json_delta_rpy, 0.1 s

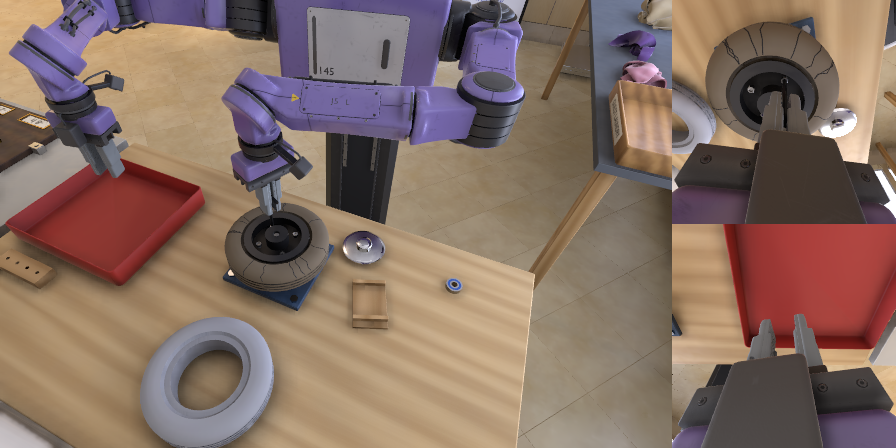R 431 -420 172, 0 0 -100, 0 -100 0, 25. L 429 -97 144, 0 -1 -100, -80 61 0, 8. Base. Camera 898 123 637, -67 -13 -73, -22 98 2

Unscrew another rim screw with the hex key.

{"left": {"position": {"x": -1.2, "y": 0.1, "z": 0.0}, "rotation": {"roll": 0.0, "pitch": 0.1, "yaw": 13.3}, "grip": 0.00}}
